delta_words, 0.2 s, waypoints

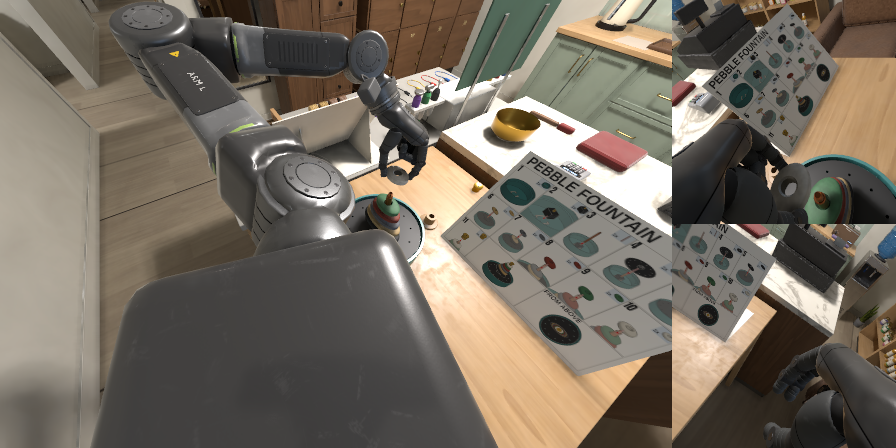R 426 302 -265, -8 99 12, 82 0 57, 30, tips 15 24 124, 24 69 125, 6 70 125, -10 40 66, -22 40 60. L 140 348 366, -4 97 -25, -99 0 17, 28, tips 15 -15 124, 14 -71 126, 6 -45 63, -11 -42 56, -22 -41 51. Base. Head 75 56. Camera 606, 0 83 55, 100 0 0

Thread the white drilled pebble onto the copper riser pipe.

R right 0 tipaway 0t500499500i500500500r500500500l500500500 L left 13 down 12 near 18 cw 3 close 15t502478496i503522494m500500501r500500500l501501501 B500500500
